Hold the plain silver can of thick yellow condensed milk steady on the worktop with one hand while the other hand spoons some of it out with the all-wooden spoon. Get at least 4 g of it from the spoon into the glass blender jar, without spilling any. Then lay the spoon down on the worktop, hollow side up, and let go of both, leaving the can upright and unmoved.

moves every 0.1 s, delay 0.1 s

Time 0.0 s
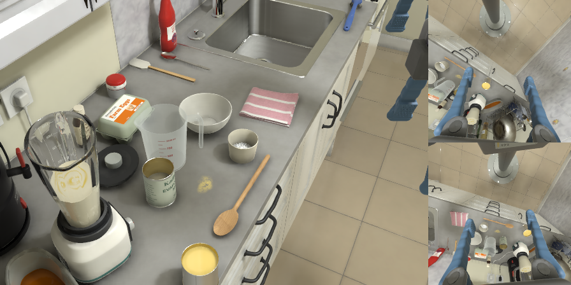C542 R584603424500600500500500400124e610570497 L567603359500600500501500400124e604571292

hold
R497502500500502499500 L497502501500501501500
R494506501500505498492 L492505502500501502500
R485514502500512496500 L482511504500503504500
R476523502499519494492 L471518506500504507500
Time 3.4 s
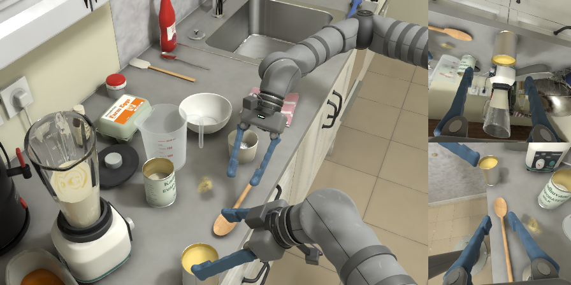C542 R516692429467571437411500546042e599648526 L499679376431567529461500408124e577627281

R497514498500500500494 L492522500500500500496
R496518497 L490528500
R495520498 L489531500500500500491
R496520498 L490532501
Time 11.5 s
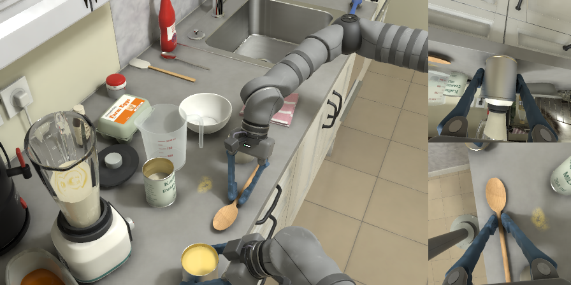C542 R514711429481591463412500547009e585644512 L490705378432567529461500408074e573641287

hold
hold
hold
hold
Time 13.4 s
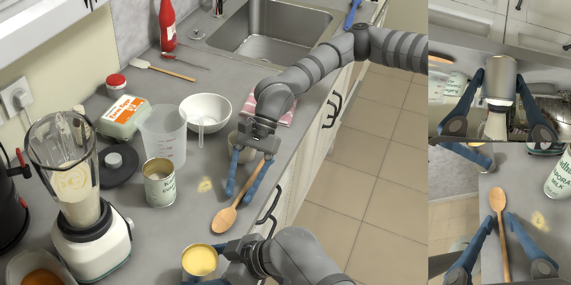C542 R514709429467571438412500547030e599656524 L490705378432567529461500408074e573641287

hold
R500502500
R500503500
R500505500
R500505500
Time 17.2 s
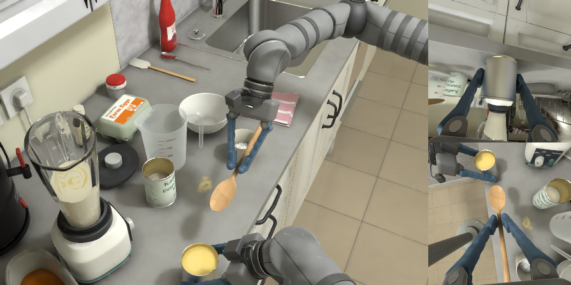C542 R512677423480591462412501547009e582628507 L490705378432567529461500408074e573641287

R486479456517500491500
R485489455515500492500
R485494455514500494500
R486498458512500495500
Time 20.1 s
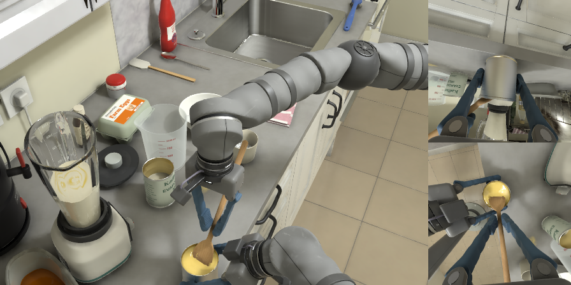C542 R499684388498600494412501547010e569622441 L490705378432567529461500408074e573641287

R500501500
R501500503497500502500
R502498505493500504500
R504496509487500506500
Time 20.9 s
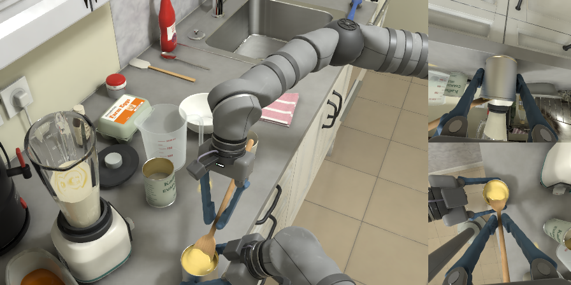C542 R501684393484594470412500547010e568626473 L490705377432567529461500408074e573641287

R504503506478500511500
R503504505478500511500
R502504504478499511500
R501504502478499511500
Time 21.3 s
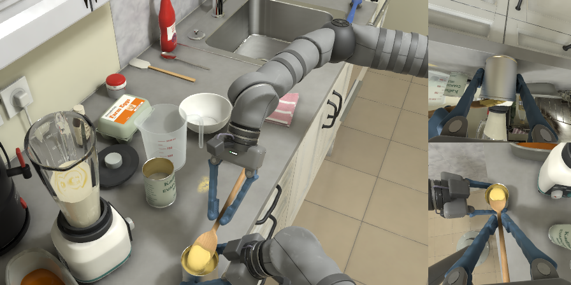C542 R503685394472580447412500547009e574639493 L490705377432567529461500408074e573641287

R500504501479500511500
R500505500479500511500
R500505499479500511500
R499505498479500511500
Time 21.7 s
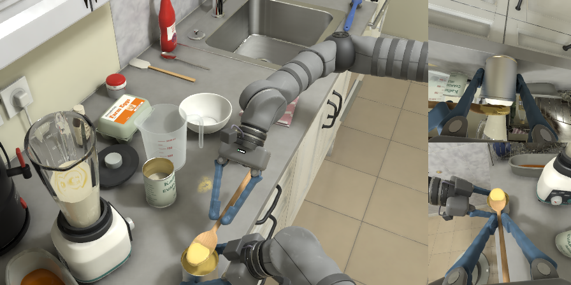C542 R503686394463561430411500546009e581655503 L490705377432567529461500408074e573641287

R498504497480500510500
R498503497484500508500
R498502499488500506500
R499501499
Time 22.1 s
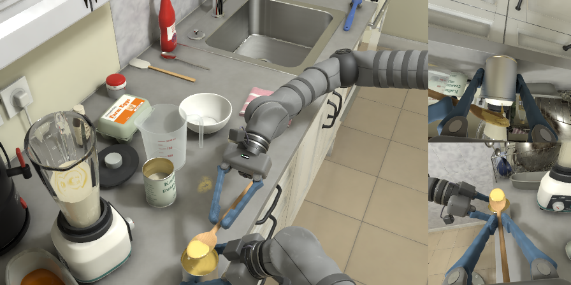C542 R502688393458541419411500546009e587668506 L490705378432567529461500408074e573641287

hold
hold
hold
R501497500503500498500
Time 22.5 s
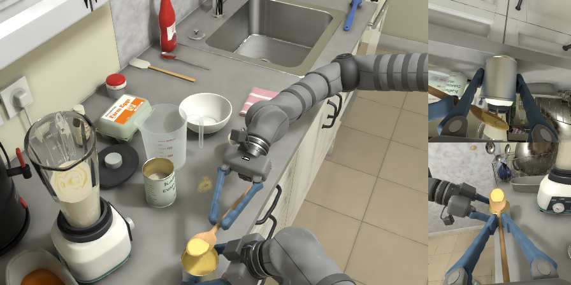C542 R502688393457539418411500546009e588669506 L490705378432567529461500408074e573641287

R501494501507500496500
R501491502510500495500
R501491502511500495500
R500494502508500496500
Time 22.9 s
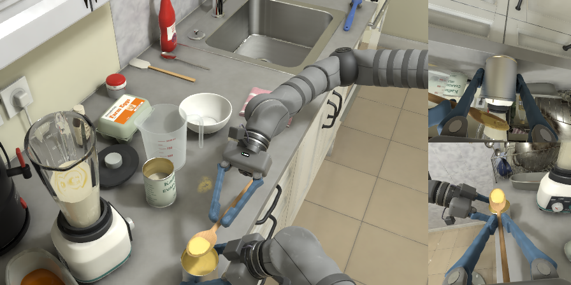C542 R502685394459548422411500546009e585662506 L490705378432567529461500408074e573641287

R500497501
hold
hold
hold
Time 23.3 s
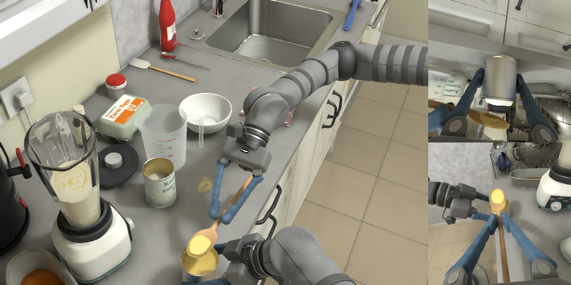C542 R502685394460552424411500546009e584659505 L490705378432567529461500408074e573641287

hold
hold
hold
hold
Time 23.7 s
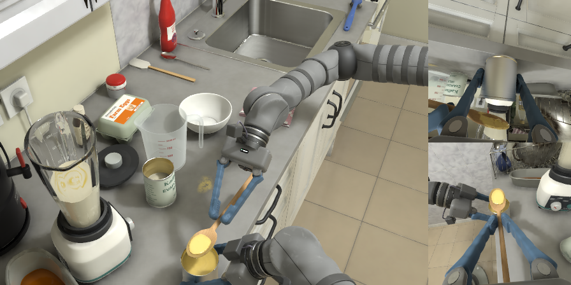C542 R502685394460552424411500546009e584659505 L490705378432567529461500408074e573641287

hold
hold
hold
hold
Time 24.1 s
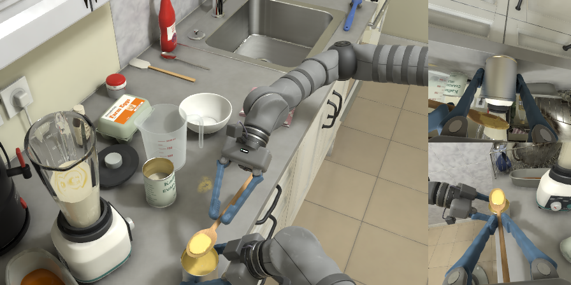C542 R502685394460552424411500546009e584659505 L490705378432567529461500408074e573641287

hold
hold
hold
hold
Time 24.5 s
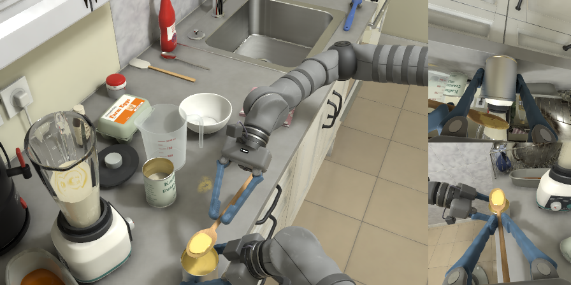C542 R502685394460552424411500547009e584659505 L490705378432567529461500408074e573641287

hold
hold
hold
hold
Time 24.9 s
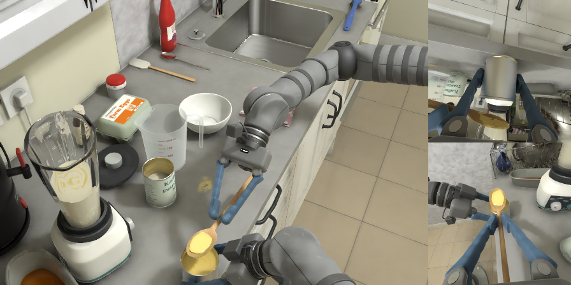C542 R502685394460552424411500547009e584659505 L490705378432567529461500408074e573641287

hold
hold
hold
hold
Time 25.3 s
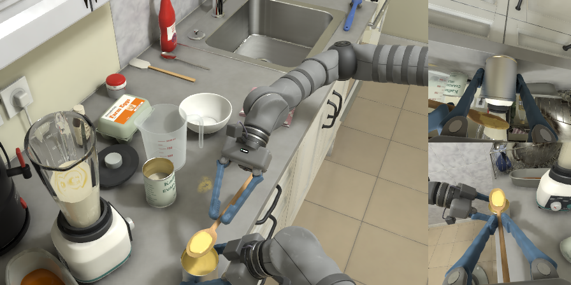C542 R502685394460552424411500547009e584659505 L490705378432567529461500408074e573641287

hold
hold
hold
hold
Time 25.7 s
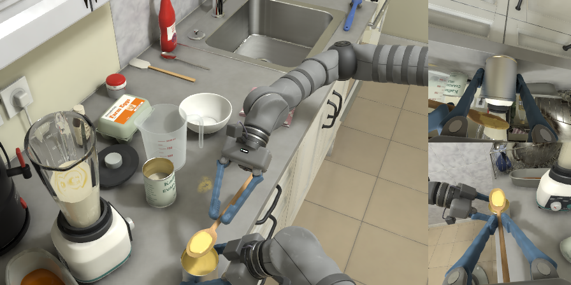C542 R502685394460552424411500547009e584659505 L490705378432567529461500408074e573641287

hold
hold
hold
hold
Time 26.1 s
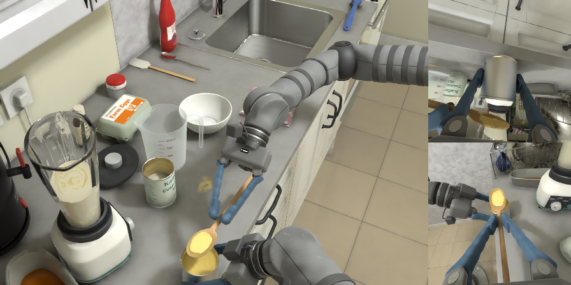C542 R502685394460552424411500547009e584659505 L490705378432567529461500408074e573641287

hold
hold
hold
hold
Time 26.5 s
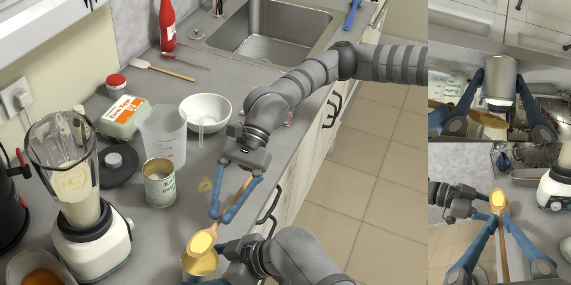C542 R502685394460552424411500547009e584659505 L490705378432567529461500408074e573641287

hold
hold
hold
hold
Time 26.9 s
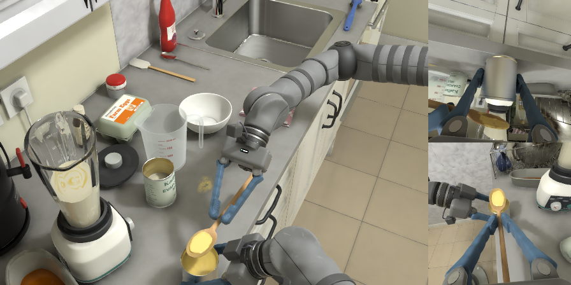C542 R502685394460552424411500546009e584659505 L490705378432567529461500408074e573641287

hold
hold
hold
hold
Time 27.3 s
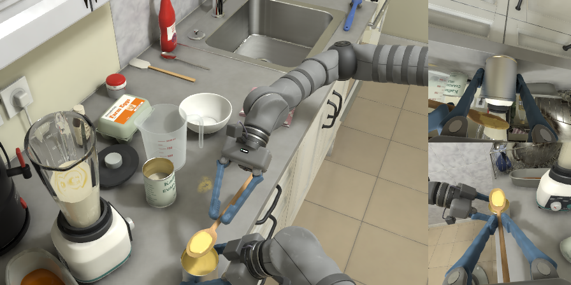C542 R502685394460552424411500546009e584659505 L490705378432567529461500408074e573641287

hold
R500497500
R500492500
R500483500
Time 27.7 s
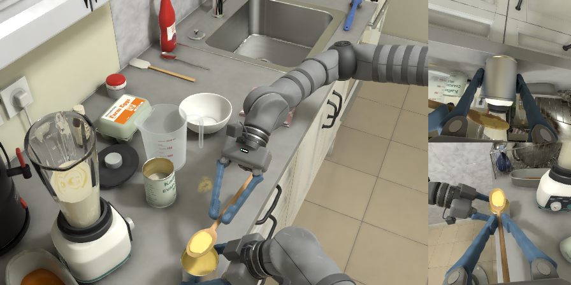C542 R502684394460552424411500547009e584659505 L490705378432567529461500408074e573641287

R500474500499500500500
R501461499499502499500
R503450499499504499500
R505441498500506500500
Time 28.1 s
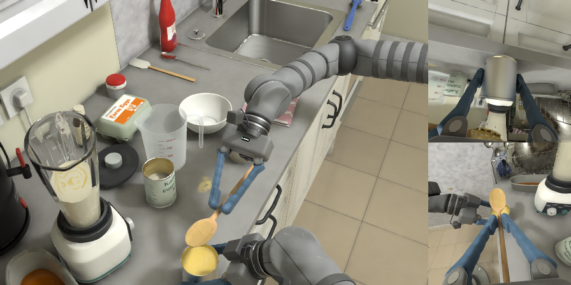C542 R503672394459551424412501548009e583653506 L490705378432567529461500408074e573641287

R506436498500508500500
R506432497500509500500
R506430496500510500500
R506428496500510500500
